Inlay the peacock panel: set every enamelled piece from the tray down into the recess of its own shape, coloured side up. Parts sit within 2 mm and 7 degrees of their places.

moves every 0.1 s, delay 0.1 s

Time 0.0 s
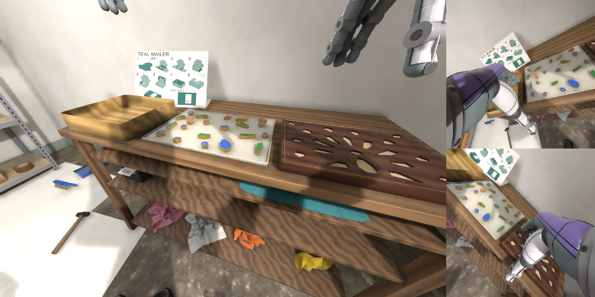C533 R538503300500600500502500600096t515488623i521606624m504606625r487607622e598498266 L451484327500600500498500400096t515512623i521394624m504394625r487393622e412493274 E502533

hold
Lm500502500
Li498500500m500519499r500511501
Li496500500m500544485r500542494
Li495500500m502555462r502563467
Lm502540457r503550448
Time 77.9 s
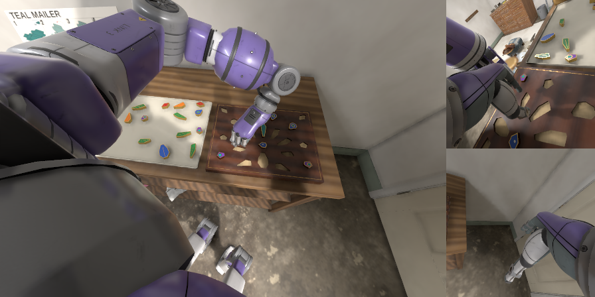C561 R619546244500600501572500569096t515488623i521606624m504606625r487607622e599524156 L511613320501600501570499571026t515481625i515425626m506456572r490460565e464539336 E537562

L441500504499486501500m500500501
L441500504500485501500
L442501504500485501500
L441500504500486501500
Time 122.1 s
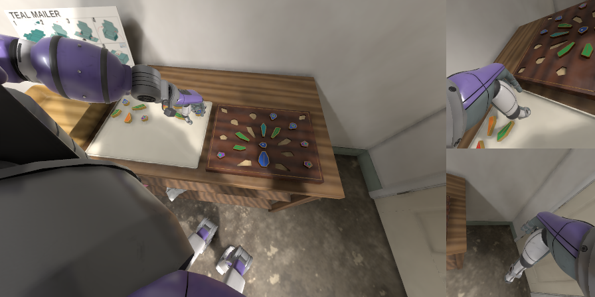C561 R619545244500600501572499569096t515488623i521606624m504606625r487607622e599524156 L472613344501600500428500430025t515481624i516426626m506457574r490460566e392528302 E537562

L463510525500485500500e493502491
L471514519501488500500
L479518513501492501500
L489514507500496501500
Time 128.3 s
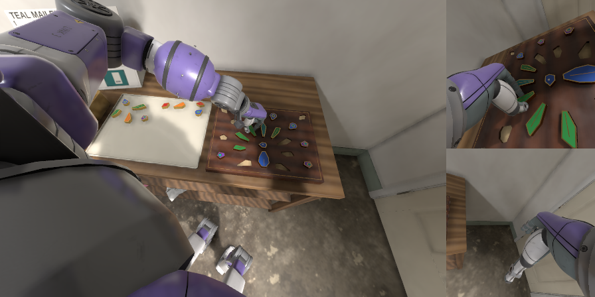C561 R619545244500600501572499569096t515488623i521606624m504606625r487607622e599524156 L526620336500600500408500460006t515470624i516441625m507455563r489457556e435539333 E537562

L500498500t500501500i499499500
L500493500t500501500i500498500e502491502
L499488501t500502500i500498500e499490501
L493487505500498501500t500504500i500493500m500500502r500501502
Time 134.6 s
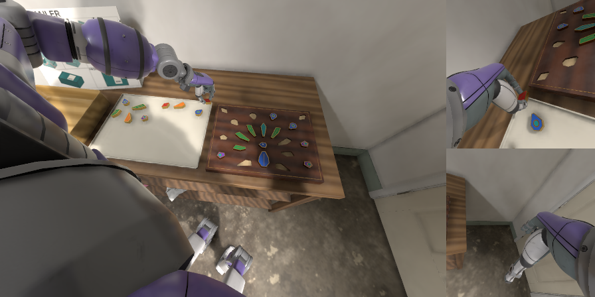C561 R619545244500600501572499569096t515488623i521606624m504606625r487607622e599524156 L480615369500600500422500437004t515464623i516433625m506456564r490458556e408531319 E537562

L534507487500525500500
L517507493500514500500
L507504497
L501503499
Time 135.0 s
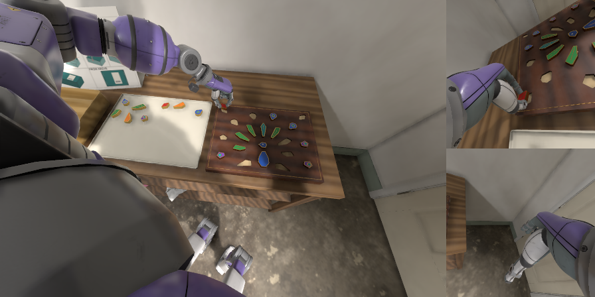C561 R619545244500600500572499569096t515488623i521606624m504606625r487607622e599524156 L497616363500600500403500477005t515464623i516433625m506456563r490457556e418533326 E537562

hold
hold
hold
L500501500
L500502500e503498502
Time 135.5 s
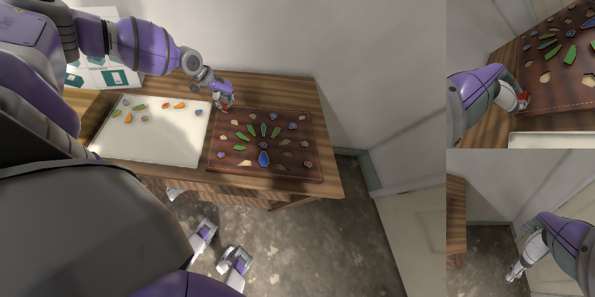C561 R619545244500600501572499569096t515488623i521606624m504606625r487607622e599524156 L498617363500600500403500478005t515464623i516433625m506456563r490457556e418533326 E537562

L500503500500499499500
L500503500
L500504500
L500503500
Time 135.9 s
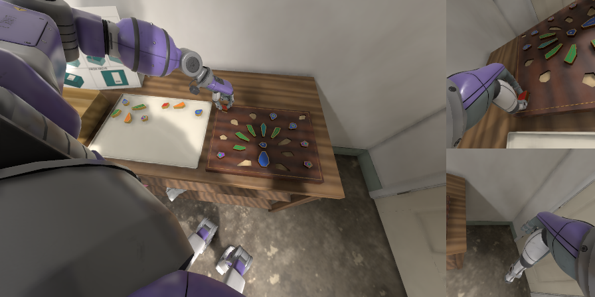C561 R619545244500600500572499569096t515488623i521606624m504606625r487607622e599524156 L498618363500600500403500477005t515464623i516433625m506456563r490457556e419533326 E537562

L500502500
hold
hold
L500501500t502488496i502513496m500499499
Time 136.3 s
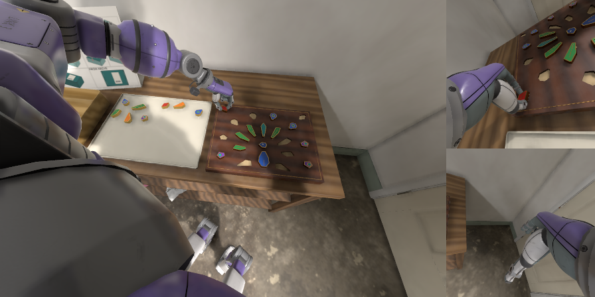C561 R619545244500600501572499569096t515488623i521606624m504606625r487607622e599524156 L498619363500600500403501477005t515464623i516433625m506456563r490457556e419533327 E537562

Lt501495499i501505499m500499500
L500500500t500501500i500499500m500501500
L500498500m500501501
L500493500t500501500i500498500
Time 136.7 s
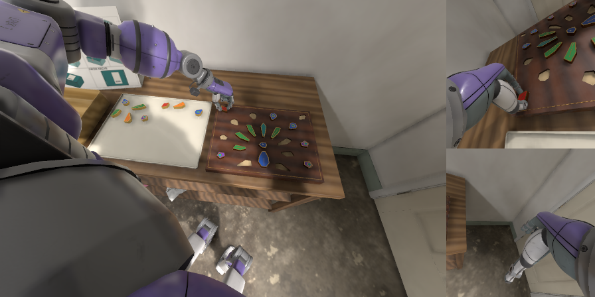C561 R619545244500600501572499569096t515488623i521606624m504606625r487607622e599524156 L498619363500600500403501477007t515466624i516432625m506456563r490457556e419533327 E537562

L499488500500499501500t500502500i500498500
L491487500500495501500t500506500i500495500m500500501r500501501
L481490502500490500500t500513500i500492500m500501505r500501505
L467492503499484499500t500512500i500495500m500501507r500502506
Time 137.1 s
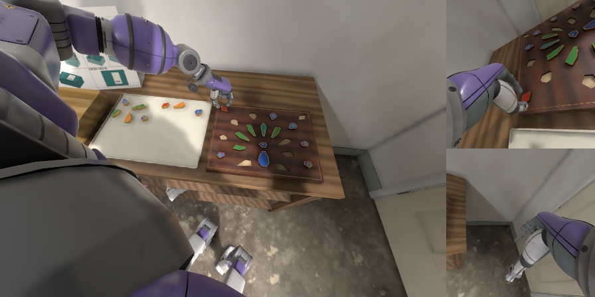C561 R619545244500600501572499569096t515488623i521606624m504606625r487607622e599524156 L495615363500600500404500472013t515470624i516428625m506456564r490458557e417531325 E537562

L456494504499478500500t500509500i500499500m500501507r500502506
L446497504500473500500i499501500m500500505r500501505
L442499505500470500500m500499503
L438500505500468500500m500499502
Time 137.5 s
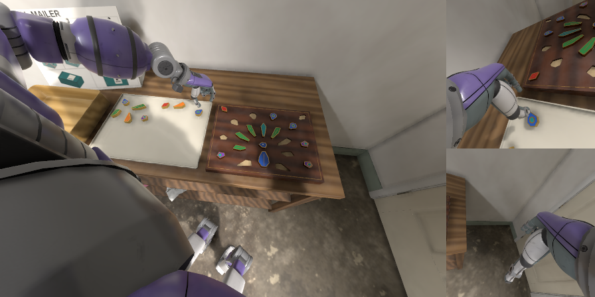C561 R619545244500600501572499569096t515488623i521606624m504606625r487607622e599524156 L479613364500600500416500446024t515480624i516425625m506457572r490460564e403530315 E537562

L439500505500469500500r500500501
Re500499500 L440500506500469500500e476502467
L439500506500468501500e480504468
L440500506500469500500e485504471
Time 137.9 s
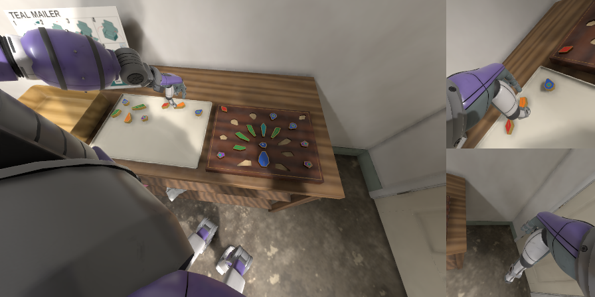C561 R619545244500600501572499569096t515488623i521606624m504606625r487607622e599524156 L449613366500600500454500411025t515481624i515425625m506456574r490460566e391530300 E537562

L440500505500469500500e488503474
L439500505500468501500e489504477
L441501506500470501500e492505482
Re500500501 L447506506500473500500e496506488
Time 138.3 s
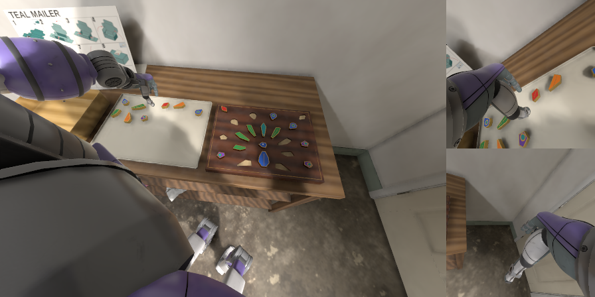C561 R619545244500600500572500569096t515488623i521606624m504606625r487607622e599524156 L423612368500600500499500400025t515481624i515425625m506456574r490460566e385531288 E537562

L455512504500476500500e499505495
L466516503500482501500e502504502
L477517502500488501500e503504506
L487512502500493500500e502503504
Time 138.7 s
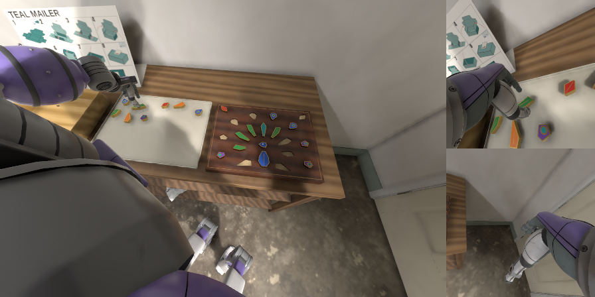C561 R619545244500600501572499569096t515488623i521606624m504606625r487607622e599524156 L405618369500600500530500405025t515481624i515425625m506456574r490460566e384534285 E537562

L494507501
L499503500
hold
hold
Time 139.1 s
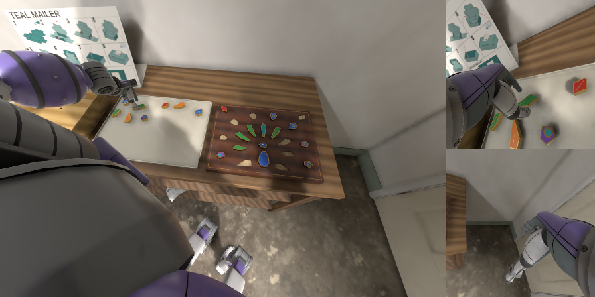C561 R619545244500600501572499569096t515488623i521606624m504606625r487607622e599524156 L403621370500600500534500406025t515481624i515425625m506456574r490460566e385535287 E537562

hold
Lt500498500i500502500
L500502500t500496500i500505500
L500504500e502497506
L500505500t500497500i500505500e502495506
L500506500t500497500i500505500e502496506
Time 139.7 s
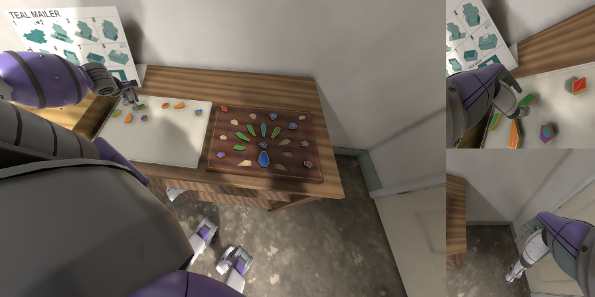C561 R619545244500600501572499569096t515488623i521606624m504606625r487607622e599524156 L403622370500600500534500406020t515478624i515429625m506456574r490460566e385534287 E537562

L500506500i500505500e502497505
L500505500t500497500i500505500e502498505
L500505500t499497500i500505500e502496506
L500504500t499497500i500505500e502496505
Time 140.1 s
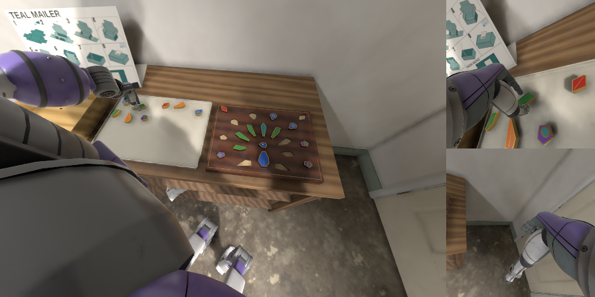C561 R619545244500600501572499569096t515488623i521606624m504606625r487607622e599524156 L403624370500600500534500406015t515475624i515434625m506456574r490460566e386533290 E537562

Lt500497500i501505500
Lt500497500i500505500
Lt500497500
Lt500499500i500503499
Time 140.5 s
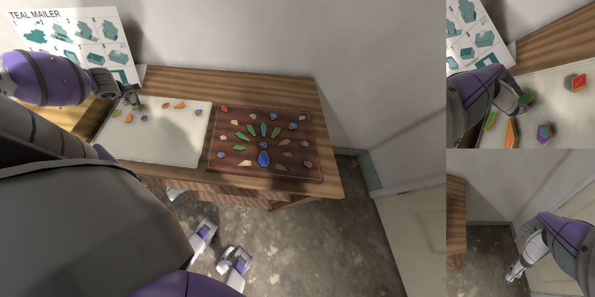C561 R619545244500600501572499569096t515488623i521606624m504606625r487607622e599524156 L403625370500600500534500406009t515472624i516439626m506456574r490460566e386532291 E537562

Lt501492498i502509497m500500499r500500499
Lt502485495i503515494m500500497r500500497
Lt502482495i503517494
Lm500500497r500500497
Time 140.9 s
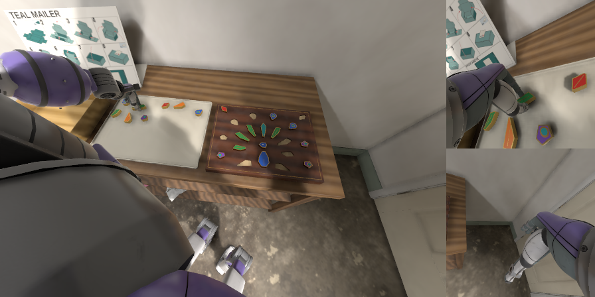C561 R619545244500600500572499569096t515488623i521606624m504606625r487607622e599524156 L403625370500600500534500406007t515471624i516441625m506456573r490460565e386532291 E537562

Li502517494m500500497r500500497
L500493500m500500497
L501484499m500500497r500499497
L508477497
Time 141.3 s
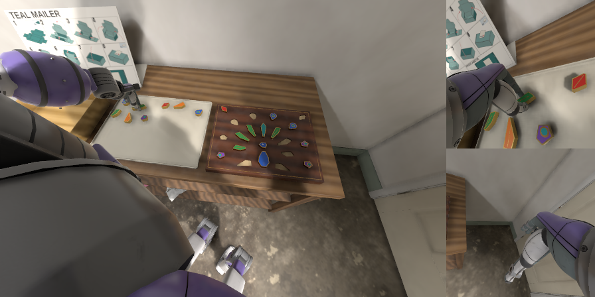C561 R619545244500600500572499569096t515488623i521606624m504606625r487607622e599524156 L403624370500600500534500406006t515470624i516442625m507456569r490460561e386532291 E537562

L516476495500499501500m500500497r500499497
L529480491
L541485487500499500500m500500497r500499498
L551490485
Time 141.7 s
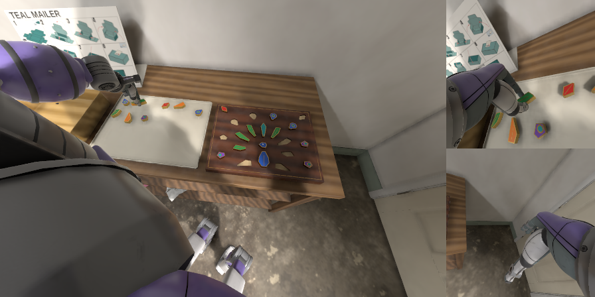C561 R619545244500600500572499569096t515488623i521606624m504606625r487607622e599524156 L410615367500600500535500406007t515470624i516442625m507456566r490459558e385530287 E537562

L556494483500498500500e511503520
L558498482m500499498r500499499e516503529
L558499482499498500500e521501536
L559500482e528497543
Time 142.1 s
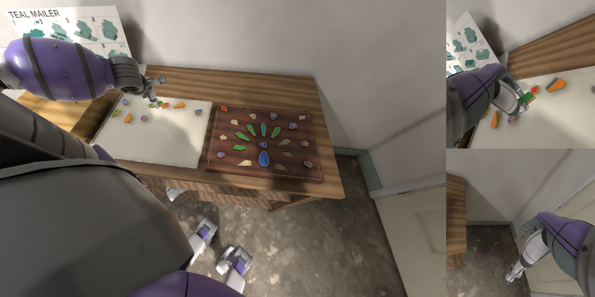C561 R619545244500600500572500569096t515488623i521606624m504606625r487607622e599524156 L433612361499600501537501407007t515470624i516442625m507455563r490458556e388531295 E537562

L558501482500498500500e534498544
L559500482500498499500
L560500482
L558500482499499500500
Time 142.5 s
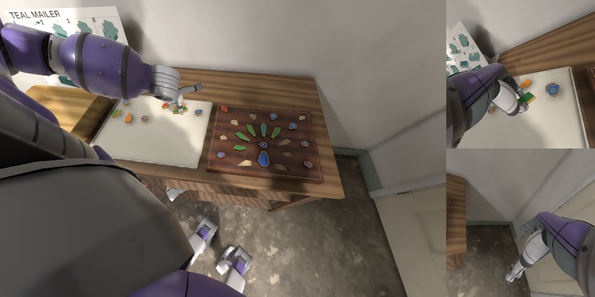C561 R619546244500600500572500569096t515488623i521606624m504606625r487607622e599524156 L455612354500600501539501408007t515470624i516442625m507455562r490457556e402531314 E537562

L558500482499498500500
L558500482500498500500e562506531
L559500481e565505526
L559500481500499500500e566507519
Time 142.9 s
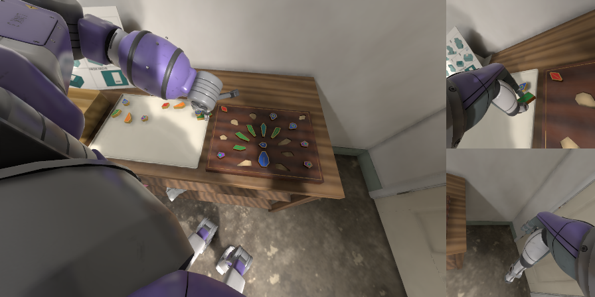C561 R619545244500600500572499569096t515488623i521606624m504606625r487607622e599524156 L483612346500600500542500409007t515470624i516442625m507455562r490457556e426533330 E537562

L558500482499498500500e567506512
L558499482e566503506
L559499482500499499500e564505500
L559499482500499499500e563507494
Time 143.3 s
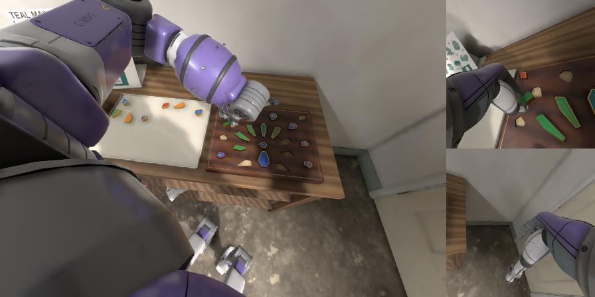C561 R619545244500600500572499569096t515488623i521606624m504606625r487607622e599524156 L508612338499600500544500410007t515470624i516442626m507455562r490457556e454535336 E537562

L558500481500498500500e561509489
L558500481e557509485
L559500482500499499500e555508480
L553503483500499499500e549508478
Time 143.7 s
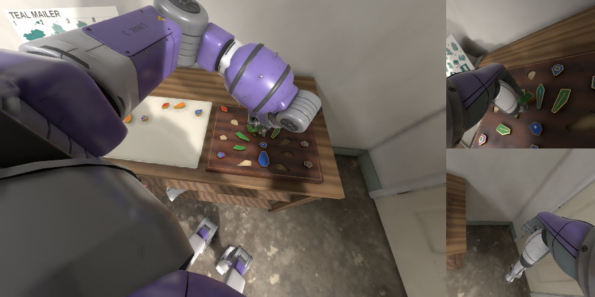C561 R619545244500600500572499569096t515488623i521606624m504606625r487607622e599524156 L533612331499600500546501411007t515470624i516442626m507455562r490457556e480538333 E537562

L544506486500499499500e541509478
L533509489
L524509493500499499500
L514508496
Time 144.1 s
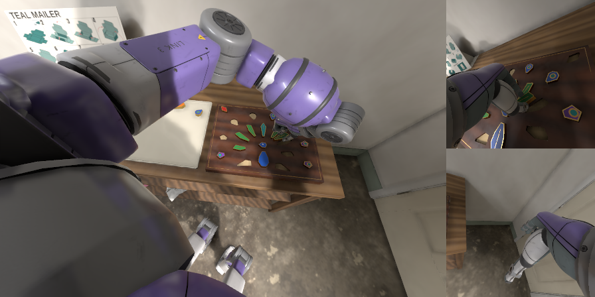C561 R619546244500600500572500569096t515488623i521606624m504606625r487607622e599524156 L551614326500600500548500412007t515470624i516442625m507455562r490457556e498542324 E537562

L505504499500500500500
L501503500
hold
L500501500
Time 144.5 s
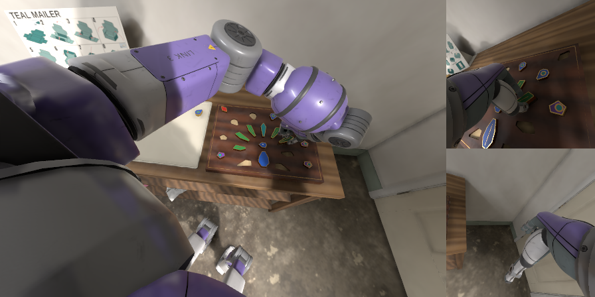C561 R619545244500600500572499569096t515488623i521606624m504606625r487607622e599524156 L557617324500600500549500413007t515470624i516442626m507455562r490457556e501544321 E537562

hold
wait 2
L500500500500501500500
L500501501500502500500
L499502501500503500500
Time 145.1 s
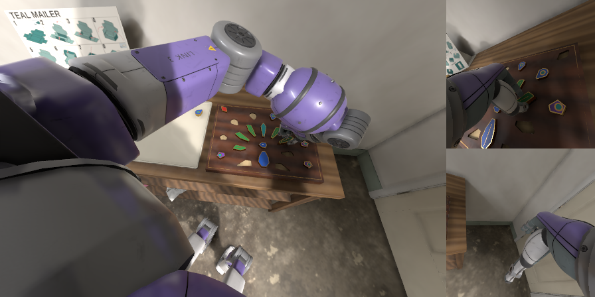C561 R619546244500600501572499569096t515488623i521606624m504606625r487607622e599524156 L557618324500600500548500412007t515470624i516442626m507455562r490457556e501544321 E537562

L499503500
L500504500
L501503500
hold
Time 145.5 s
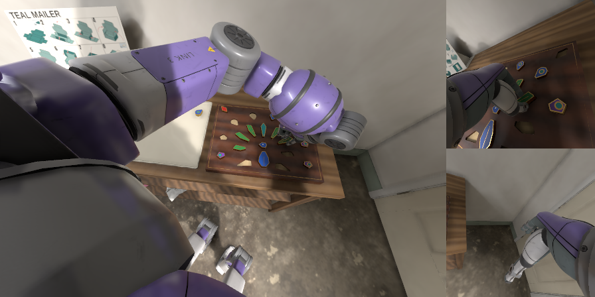C561 R619545244500600501572499569096t515488623i521606624m504606625r487607622e599524156 L556619324500600500546500411007t515470624i516442625m507455562r490457556e501545321 E537562

L500501500
hold
hold
L500499500
L500500500t501490498i502509497
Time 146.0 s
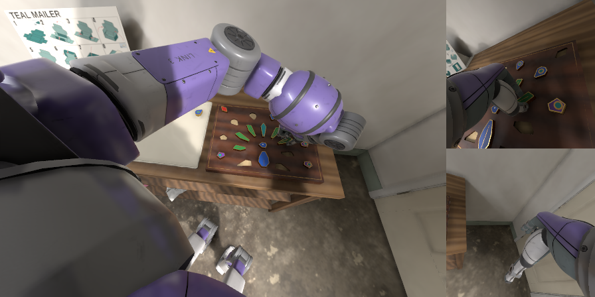C561 R619546244500600501572499569096t515488623i521606624m504606625r487607622e599524156 L556620324500600500546500411007t515470624i516442626m507455562r490457556e501545321 E537562

Lt500499500i500501500
Lt500501500i500499500
Lt500501500i499498500
L500497500t500501500i499498500
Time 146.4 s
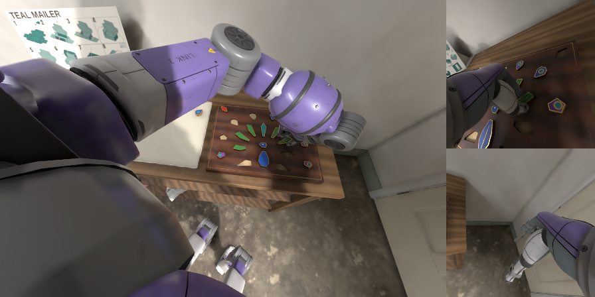C561 R619546244500600501572499569096t515488623i521606624m504606625r487607622e599524156 L557620324500600500546500411010t515472625i516440626m507455562r490457556e501545321 E537562

L500491500t500502500i499497500
L496487502t500507500i499490500m500500502r500501503
L489488505500501500500t500512500i499485500m500502507r500502506
L478491510500502500500t500512500i500485500m500501505r500503507e480489515
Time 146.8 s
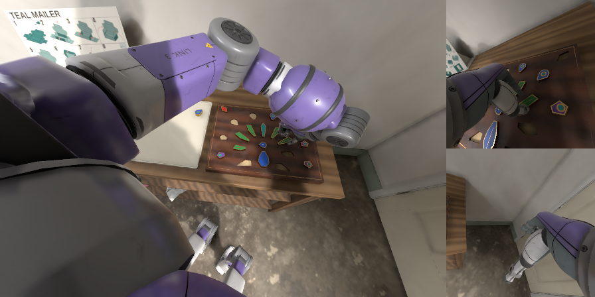C561 R619546244500600501572499569096t515488623i521606624m504606625r487607622e599524156 L555616325500600500545500411018t515477625i515433626m507455564r490458557e500544322 E537562

L466493516500503500500t500507500m500501507r500501506e469488521
L457495520500503500500t500502500m500500506r500500504e459489523
L450498523500504500500e451490522
L445498526500504500500r500500502e444489519
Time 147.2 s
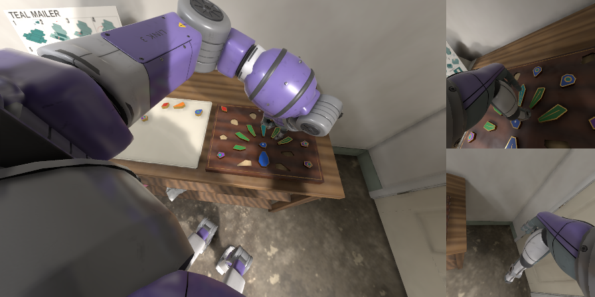C561 R619545244500600500572500569096t515488623i521606624m504606625r487607622e599524156 L543613330500600500542500409032t515486625i515421626m507457571r490460564e487539330 E537562

L444500526500504501500e442490515
L446500525500504501500e442490510
L445501525500505501500e439491505
L445499526500505500500m499500501e438491499
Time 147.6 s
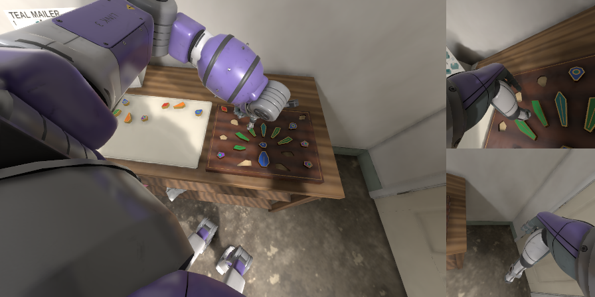C561 R619545244500600501572500569096t515488623i521606624m504606625r487607622e599524156 L516613342500600500535500406032t515485625i515421626m507456574r490460566e463535336 E537562

L444500526500504500500e437491494
L445500525500504500500e440491489
L445500525500504500500
L449502524500504500500
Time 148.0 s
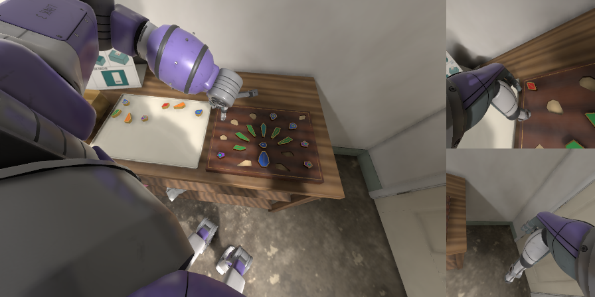C561 R619546244500600501572499569096t515488623i521606624m504606625r487607622e599524156 L495613352500600500530500405032t515485625i515421626m506456574r490460566e436531334 E537562

L455508521500503500500
L462514517500503501500
L472517513
L482515509500501500500
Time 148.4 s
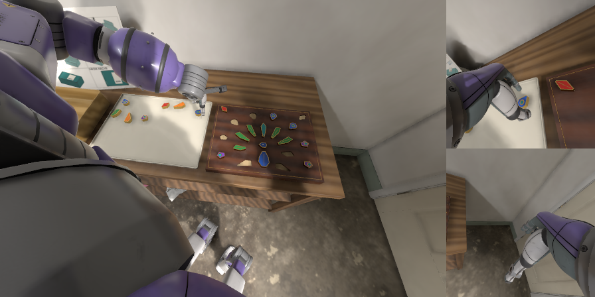C561 R619545244500600501572499569096t515488623i521606624m504606625r487607622e599524156 L476616360500600500525500403032t515485625i515421626m506456574r490460566e417531325 E537562

L491510505
L497505501
L500502500501500500500
hold
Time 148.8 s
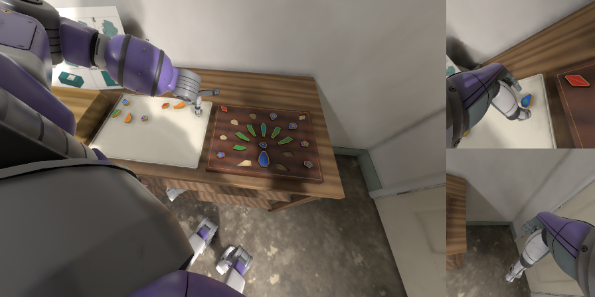C561 R619545244500600501572499569096t515488623i521606624m504606625r487607622e599524156 L470621362500600500524500403032t515485625i515421626m506456574r490460566e414532324 E537562

L500500500
hold
L500501500t500495500i500505500
L500503500
L500505500t500495500i500506500
L500506500t500495500i500507500
